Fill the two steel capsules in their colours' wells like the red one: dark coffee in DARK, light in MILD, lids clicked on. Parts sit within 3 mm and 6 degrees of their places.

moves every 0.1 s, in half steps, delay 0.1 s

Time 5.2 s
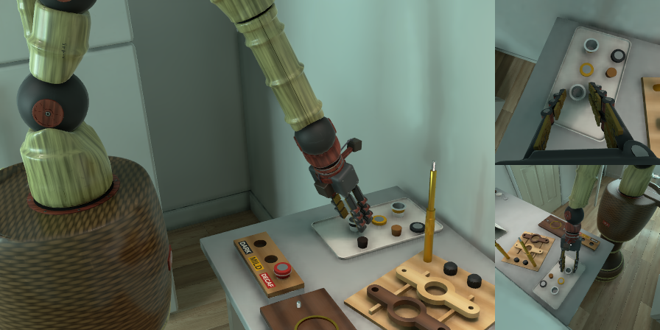C528 R544698554533590529567500425050e470544527

R497498499500500500482
hold
hold
hold
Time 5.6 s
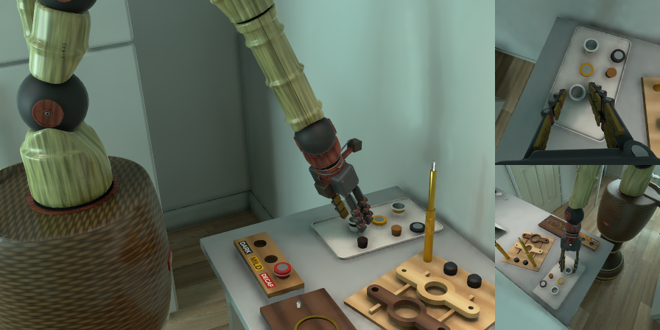C528 R544698554533590529567500425050e471544527

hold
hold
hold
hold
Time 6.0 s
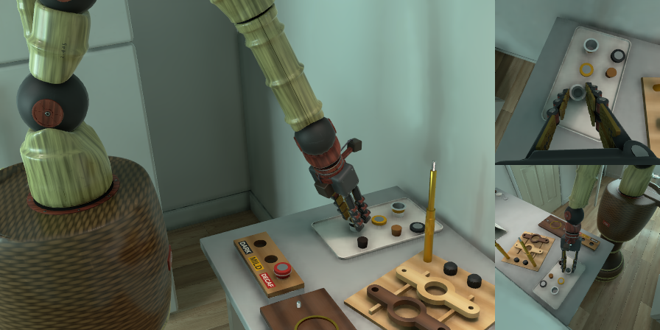C528 R544698554533590529567500425035e471544527

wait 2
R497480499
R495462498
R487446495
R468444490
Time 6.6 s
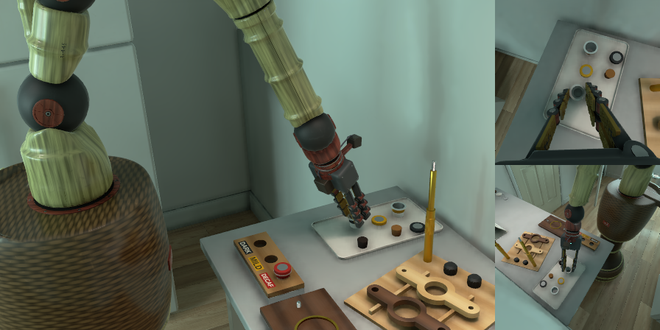C528 R544694554533590529567500425035e469541527

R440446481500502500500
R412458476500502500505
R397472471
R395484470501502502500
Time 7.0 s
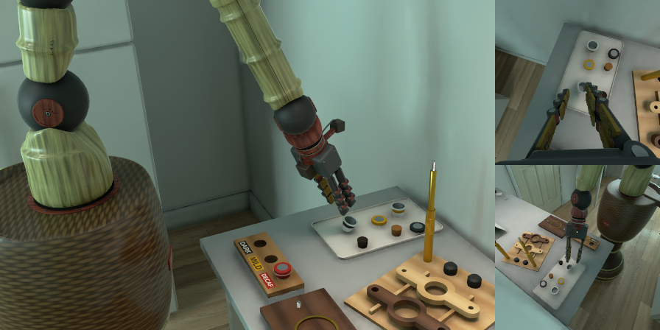C528 R532684551534590529566499425034e457531525

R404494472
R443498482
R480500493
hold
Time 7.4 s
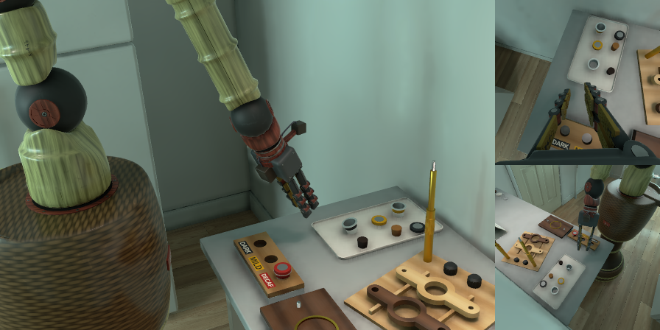C528 R513682546534589529565500424031e442527522

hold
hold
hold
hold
